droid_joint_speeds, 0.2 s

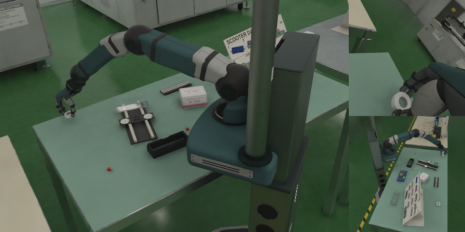R joints 3 69 58 16 0, 811 -19 44, 0 0 -100, 100 -4 0, 33, tips 15 22 124, 24 69 126, 7 70 125. Torso joints 662. Base. Camera -249 905 871, 42 -72 -56, -89 -46 -7

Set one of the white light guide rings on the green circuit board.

[0.14, -0.62, 1.08, -0.47, 0.01, 0.82, 0.000, 0.000, 0.000, 0.000, 0.000, 0.000, 0.000, 0.000, 0.000, 0.000, 0.000, 0.000, 0.00]
